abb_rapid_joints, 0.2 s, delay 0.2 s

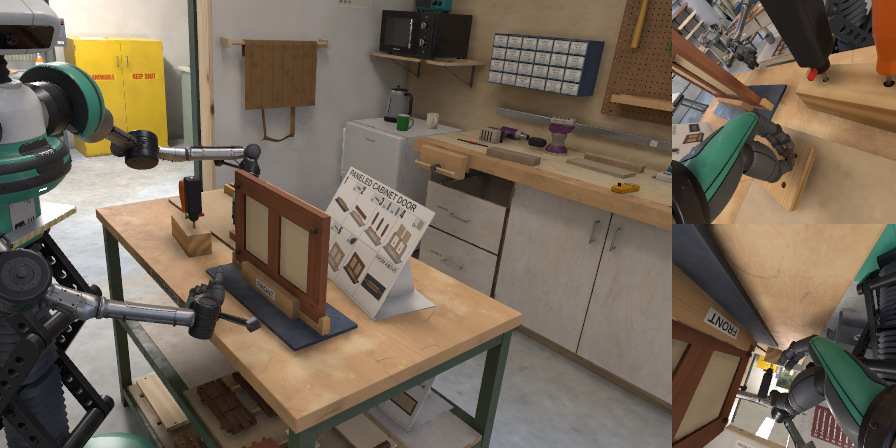R joints 40 14 -57 53 123 -74 91, 435 86 93, -13 92 38, -34 32 -89, 40, tips 15 20 124, 24 74 125, 6 74 126, -10 40 66, -21 39 60. L joints 14 52 6 62 83 -101 -107, 365 508 66, 0 0 -100, -9 100 0, 8, tips 14 -34 124, 24 -57 126, 6 -57 125, -10 -41 58, -21 -41 53. Torso joints 378. Base. Camera 829 -1025 700, -10 93 -37, 99 13 6
T_ROB_R: MoveAbsJ [40.3,14.5,-56.8,52.7,122.6,-74.1,90.8], vmax, fine, tool0;
T_ROB_R: g_MoveTo 39.6;
T_ROB_R: Set_thumb [15.3,19.6,124.2];
T_ROB_R: Set_index [23.6,74.1,125.2];
T_ROB_R: Set_middle [5.7,74.2,125.6];
T_ROB_R: Set_ring [-10.0,40.3,66.3];
T_ROB_R: Set_little [-20.9,39.1,59.5];
T_ROB_L: MoveAbsJ [14.1,52.2,5.5,62.0,83.1,-101.1,-106.8], vmax, fine, tool0;
T_ROB_L: g_MoveTo 7.9;
T_ROB_L: Set_thumb [14.3,-33.9,124.2];
T_ROB_L: Set_index [24.4,-56.8,125.9];
T_ROB_L: Set_middle [5.9,-56.9,124.8];
T_ROB_L: Set_ring [-9.7,-41.0,57.8];
T_ROB_L: Set_little [-21.4,-40.8,52.6];
Set_torso [377.9];
Set_base [0.0,0.0,0.0];

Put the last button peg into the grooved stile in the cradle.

T_ROB_R: g_MoveTo 39.8;
T_ROB_R: Set_thumb [15.3,20.0,124.3];
T_ROB_R: Set_index [23.6,74.0,125.2];
T_ROB_R: Set_middle [5.8,74.9,125.5];
T_ROB_R: Set_little [-21.4,39.0,58.9];
T_ROB_L: MoveAbsJ [13.4,54.1,7.8,66.2,85.0,-103.9,-103.1], vmax, fine, tool0;
T_ROB_L: g_MoveTo 0.0;
T_ROB_L: Set_thumb [15.3,-42.8,122.2];
T_ROB_L: Set_index [22.4,-49.8,123.9];
T_ROB_L: Set_middle [5.8,-54.8,123.9];
T_ROB_L: Set_ring [-10.7,-42.3,56.3];
T_ROB_L: Set_little [-21.1,-41.7,51.0];
Set_base [0.1,0.0,0.0];
